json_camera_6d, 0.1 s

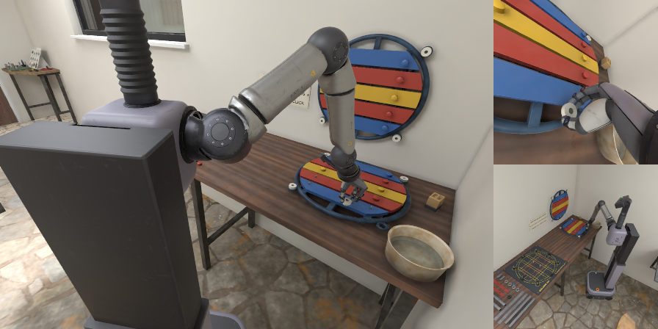R 337 118 809, -14 86 49, 95 -1 30, 23, tips 13 22 104, 20 57 105, 6 58 105, -9 36 47. Base. Camera 594, 0 -86 -51
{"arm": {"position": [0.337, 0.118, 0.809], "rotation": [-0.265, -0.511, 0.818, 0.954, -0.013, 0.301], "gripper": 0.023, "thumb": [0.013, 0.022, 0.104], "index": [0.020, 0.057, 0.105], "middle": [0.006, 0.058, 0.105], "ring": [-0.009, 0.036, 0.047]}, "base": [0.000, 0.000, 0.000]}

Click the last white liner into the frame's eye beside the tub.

{"arm": {"position": [0.408, 0.140, 0.772], "rotation": [-0.088, -0.520, 0.850, 0.982, 0.098, 0.162], "gripper": 0.008, "thumb": [0.015, 0.040, 0.098], "index": [0.019, 0.048, 0.102], "middle": [0.005, 0.049, 0.102], "ring": [-0.009, 0.035, 0.047]}, "base": [0.000, 0.000, 0.000]}
